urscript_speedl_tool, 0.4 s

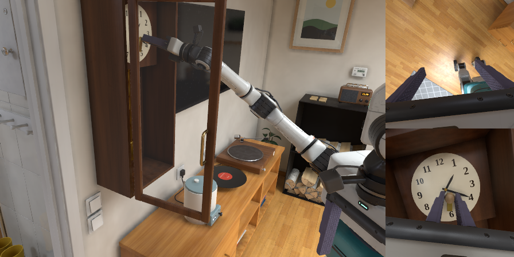R -164 77 1122, -83 -16 53, 45 36 82, 26. L 287 398 357, 0 100 0, -26 0 97, 128. Camera 1681, 2 36 93, 100 -4 0

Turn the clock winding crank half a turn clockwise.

speedl(in_tool([-0.006, 0.028, -0.001, -0.13, 0.01, 0.70]), a=5) # right
rq_move(255) # right
speedl(in_tool([-0.001, 0.000, 0.000, 0.00, 0.00, 0.00]), a=5) # left
rq_move(0) # left
